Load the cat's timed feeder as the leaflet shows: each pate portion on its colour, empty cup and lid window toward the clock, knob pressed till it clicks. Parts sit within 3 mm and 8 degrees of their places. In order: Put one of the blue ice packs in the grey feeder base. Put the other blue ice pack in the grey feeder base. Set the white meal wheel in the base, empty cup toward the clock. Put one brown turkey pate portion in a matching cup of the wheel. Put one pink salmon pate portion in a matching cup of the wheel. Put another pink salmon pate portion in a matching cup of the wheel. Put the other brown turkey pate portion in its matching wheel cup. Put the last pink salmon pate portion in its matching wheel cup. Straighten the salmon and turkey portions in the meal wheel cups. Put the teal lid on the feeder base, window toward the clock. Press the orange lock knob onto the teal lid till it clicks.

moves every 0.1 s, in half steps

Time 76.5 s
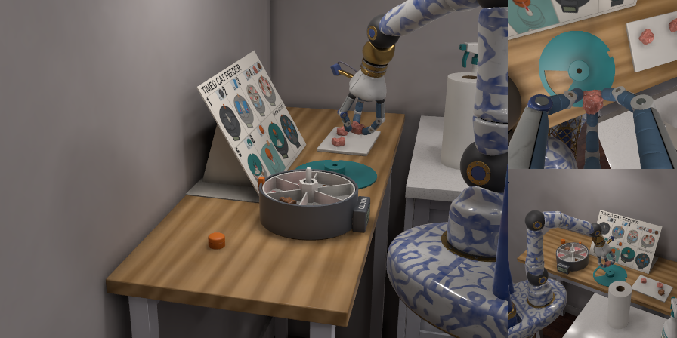C521 R557626651483595527589503546031t500477647i521512646m479512646e608536574

R477490394496474498500
R476494393493472498500
R476494393493472498500
R476494393494472499500
R476494393494472499500t500504498i494498498
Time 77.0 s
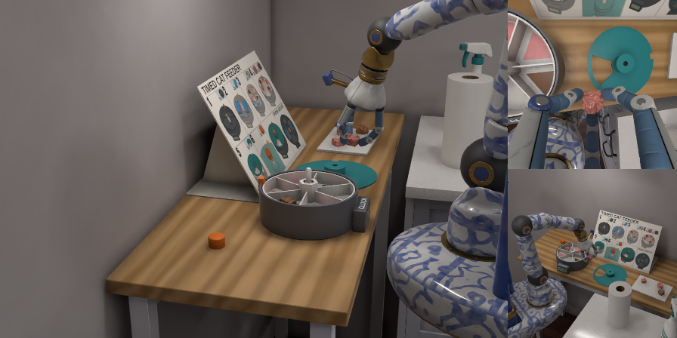C521 R551625624479596520575503566031t500477647i521512646m479512646e621537563

R473494392495472496500
R470496395495474496500
R463500395493474490500
R455506398490474487500
R443512402488476481500
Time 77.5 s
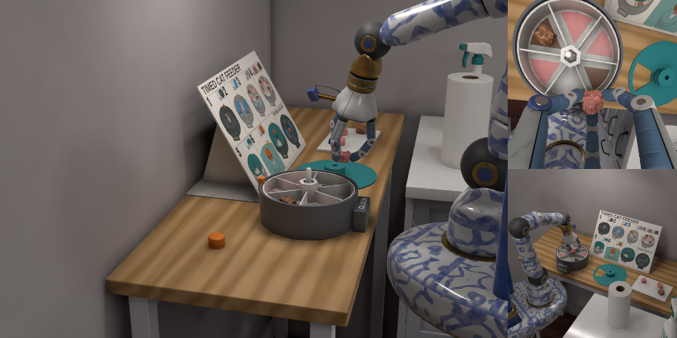C521 R542625597482598511558501581031t500477646i520513646m479512647e625538560

R438514409486478475500
R437516415487480473500
R442518424486482475500
R460522448491488484500
R477524473494494492500
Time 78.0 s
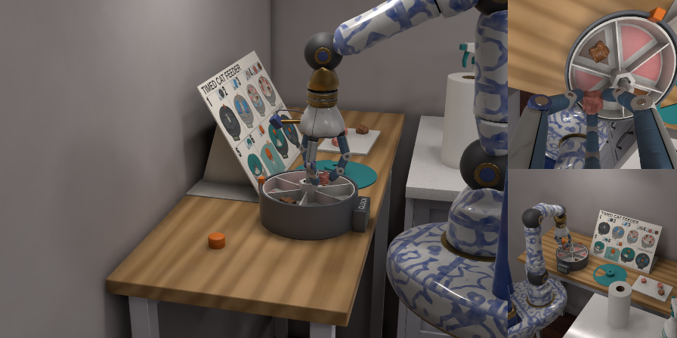C521 R529630579500600502546499589031t500477646i520513646m479512647e605536569

R492516489i495496498m506498498
hold
hold
hold
R500512500
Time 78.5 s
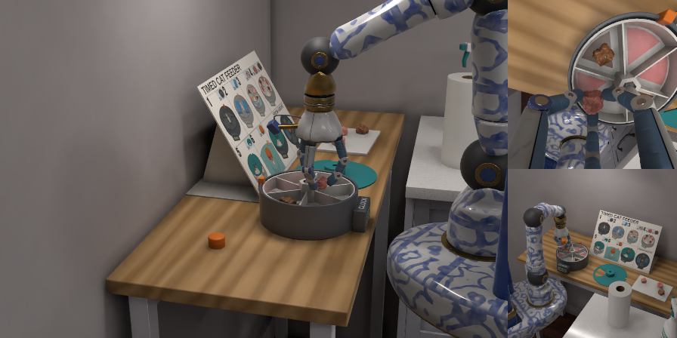C521 R529631578501600500545499589031t500477646i521512646m480512646e602536570

R502526499499500498500
R503536500
R503536500
R500532500
R500524500t500502499i496498498m505498498
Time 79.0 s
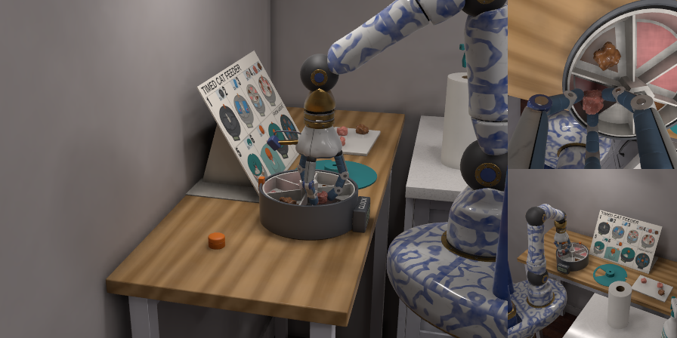C521 R529640578502600500545499589031t500477646i521512646m480512646e598537571

R500514500t500501500i499499500m502499500
Rt500499500i501500500m499500500
R500500500t500499500i501501500m499501500
hold
hold
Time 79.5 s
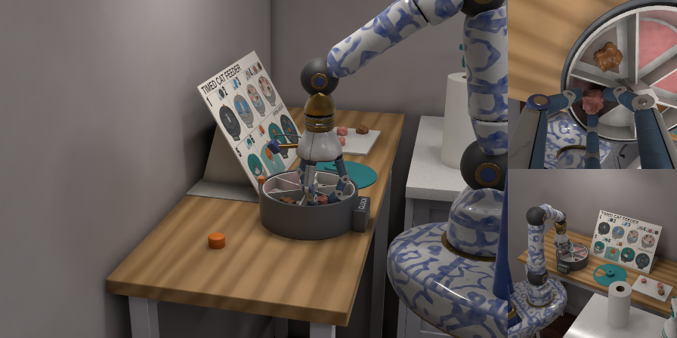C521 R529641578501600500545499589035t500475646i522513647m478513647e598537571

R500496500t500499500i501501500m499501500
R500492500i502501500
R500488500t500498500i502501500m498501500
R500486500t500497500i502501500m498501500
R500484500
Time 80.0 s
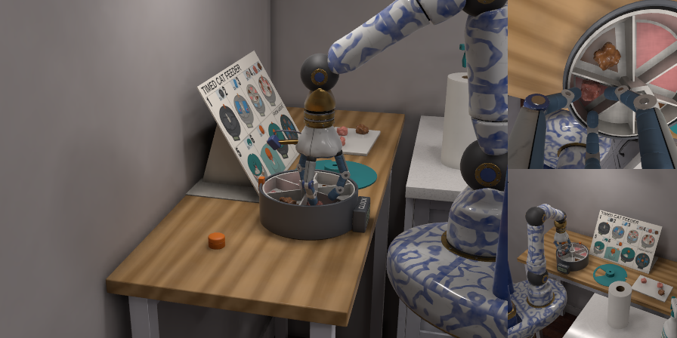C521 R529638578501600500545499589040t500473646i524514647m476514647e599537571

R501486502
R501488502t500499500m499500500
R500492500
hold
hold
hold
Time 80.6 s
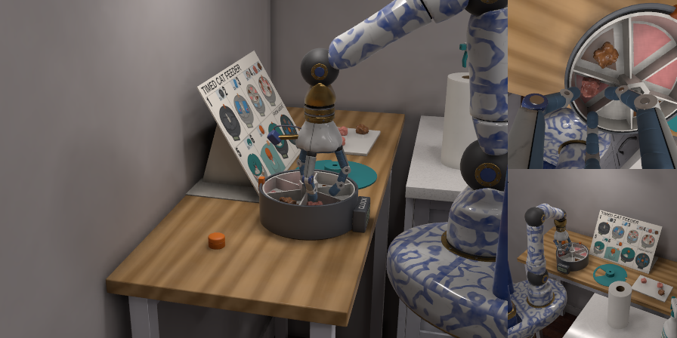C521 R529636578501600500545499589042t500471646i525515647m475515647e600537570

R498508497t500504500i496497500m505497500
R496514495
R496518495501500502500t500504500i496497500m505497500
R498516497t500504501i496498500m504498500
R500512497t500499500i499499499m501499499
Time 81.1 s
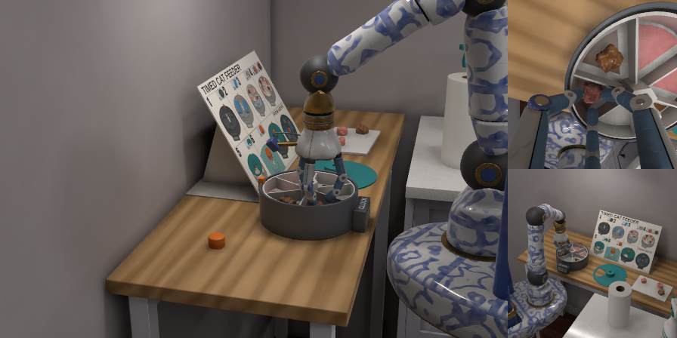C521 R528640577501600501545499589029t500477647i520511647m481511647e598537571

R499510498t500502500i497498499m504497499
Rt500503500i499499500m501499500
R500502500t500502499i498499499m502499499
Rt500502499i498499499m502499499
hold
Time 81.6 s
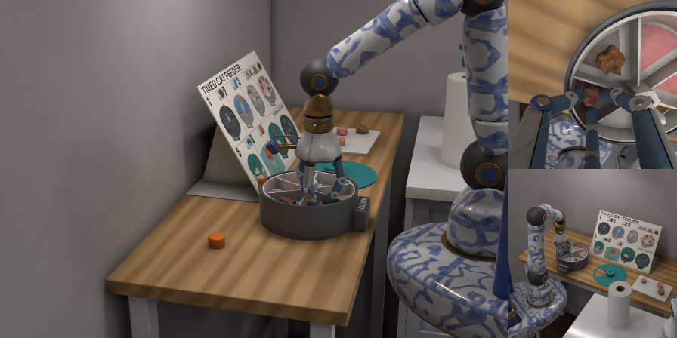C521 R528641577501600500545499589023t500480646i517510645m484509646e597537571

Rt500500501i500500501m500500501
Rt500503501i498499501m502499501
hold
Rt500499500i497498500
Rt500501499i498499499m502499499
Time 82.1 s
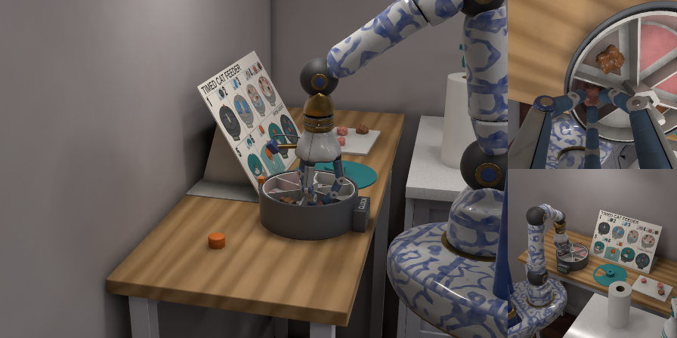C521 R528641577501600501545499589020t500481646i516509646m485508647e597537571

hold
hold
R501502502502498499500
R505502504t500501500m501499499
R505500504
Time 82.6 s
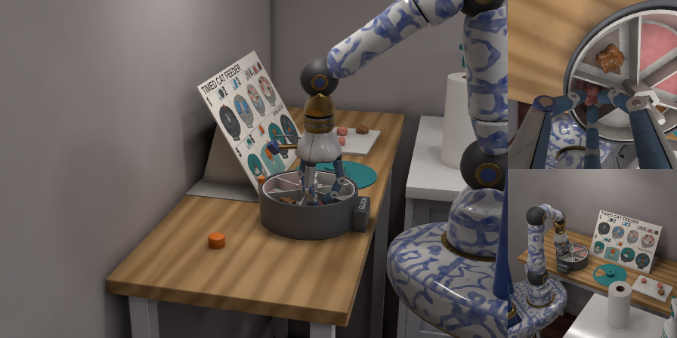C521 R529641577501600501544498590018t500482646i515509645m487508646e597537571

R506500505499500498500
R505502506
R504502505
R502500503t500500499i501500500m499500500
Rt500498500i503501501m496502501
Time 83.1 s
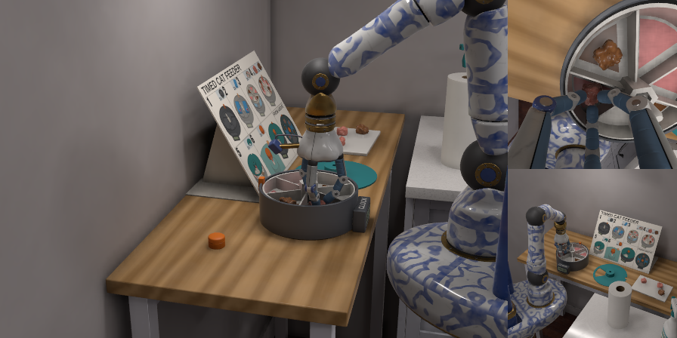C521 R530641578502600501544499590018t500482646i515508645m487508645e598537571

R501498502t500497501i504502501m495503501
R500496500t500496501i504503501m495503501
R500492500t500496501i504503501m495503501
R500488500t500497500m497502500
R499484498t500495500i504502500m495503500
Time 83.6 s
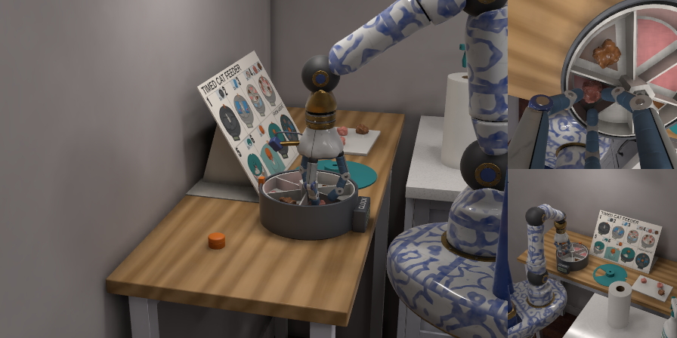C521 R530639578502600501544499590031t500476647i520512647m480512647e599537571

R496482498
R496486498
R497490500
R499494498
hold
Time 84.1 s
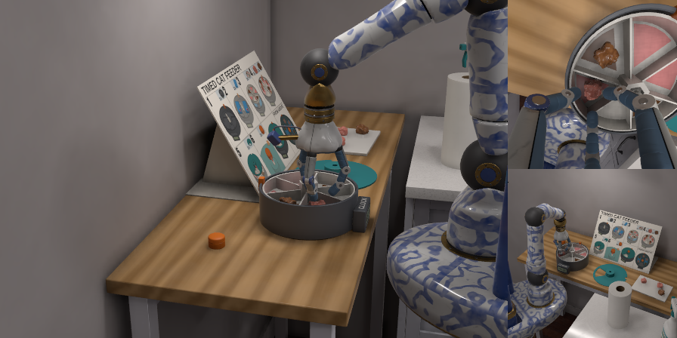C521 R529636578502600501544499590038t500473647i523513647m476514647e600537570

R500500500
hold
R500502500t500503500i498499500m502499500
R500508500t500505500i496498500m504497500
R500514503501502502500
R500518503t500503499i497498499m503498499
R500516500t500503499i497498499m503499499
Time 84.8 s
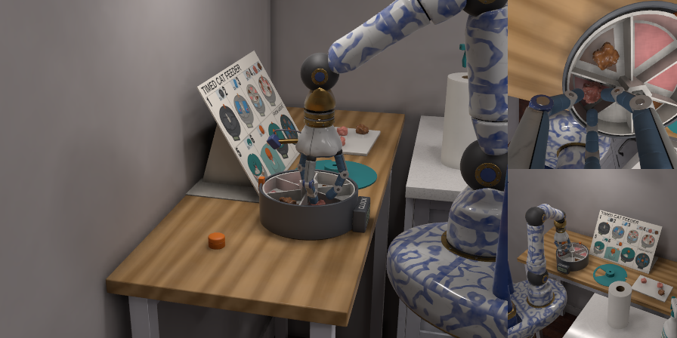C521 R529639578501600501545498589029t500478647i519511646m480511646e599537571

R500514500t500501500i499500500m501500500
R500510500498500501500t500499501i500500501
hold
hold
hold
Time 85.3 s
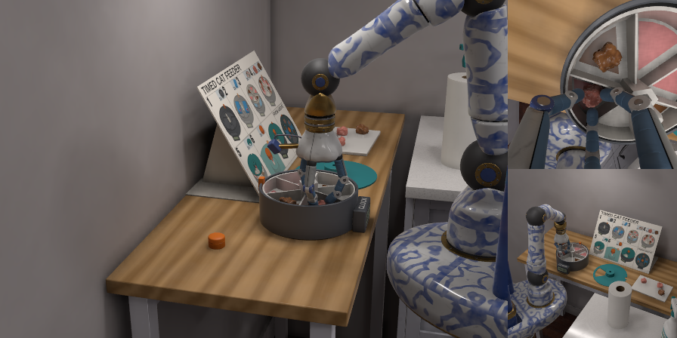C521 R529641578501600500545499589028t500478647i519511647m481511646e598537571

Rt500505500i496498500m504498501
R500500500m504498501
Rm504497500
R500502500t500502499i496498498m503498498
hold
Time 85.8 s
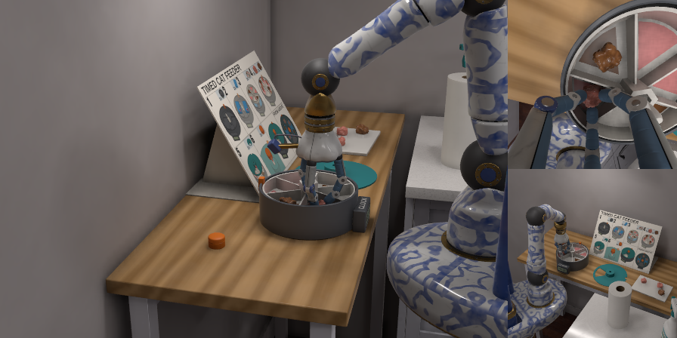C521 R529641578501600501545499589022t500482647i516510647m483509647e598537571

hold
Rt500501499
Rm502499499
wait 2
R503500498
R504500499500500497500
R506500498
Ri499499499m501500499
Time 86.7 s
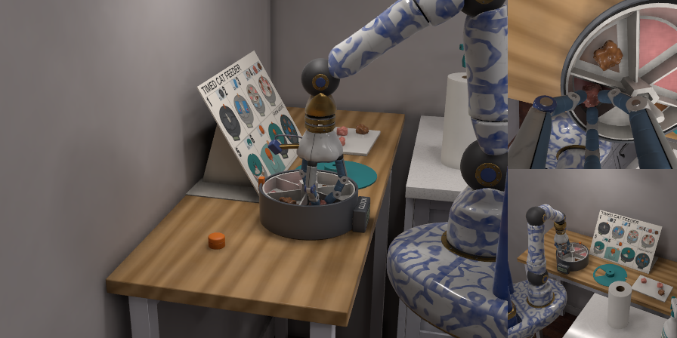C521 R530641578502600501545499589020t500482646i515509646m484509646e598537571

Rt500498500i501500500m499501500
R500498500t500496500i504502500m497502500
Rt500495501i505503501m496502501
R500494500t500495501i506503501m495502501
R500490500
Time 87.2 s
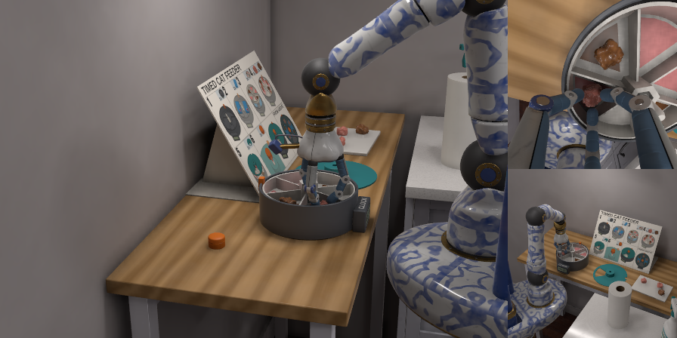C521 R530641578502600501545499589030t500477647i519511646m480511647e598537571

R500486500t500496500i504502500m496502500
R498482501
R497482502
R496486501
R497492500
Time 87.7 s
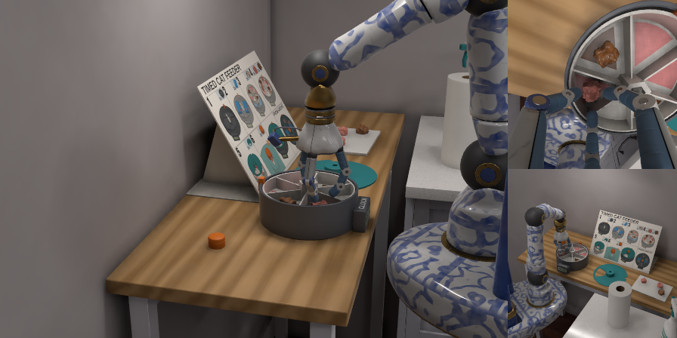C521 R529637578502600501545499589038t500473647i523513647m477513647e600537570

hold
hold
hold
R498482501
R500460500t500497500i502502500m498501500
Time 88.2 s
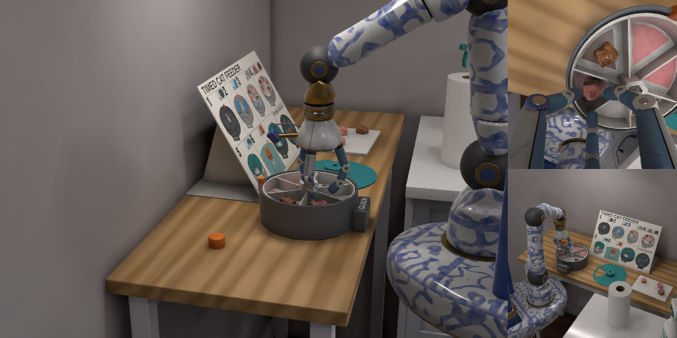C521 R529634578502600501545499589038t500473647i523513647m476513647e600537570

R502432503t500496500i504502500m497502500
R504416512501504502500m497502500
R510430543504516502500i502501500
R517460578506528505500
R521484600508534507500
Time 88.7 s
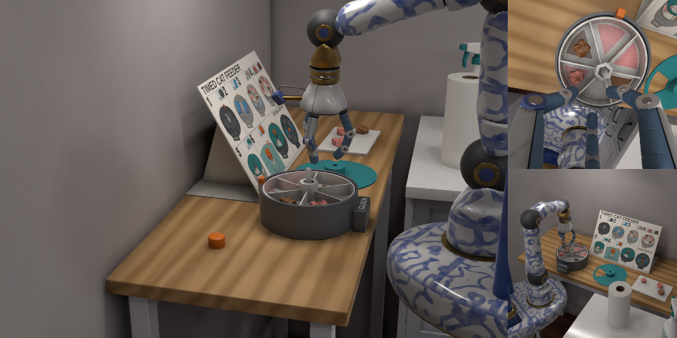C521 R531619589499600504557498582046t500469647i527515647m473515647e608536568

R524496605510536507500
R526502606510538507500
R524502605509538508500
R526502606509536508500
R524500605510536510500
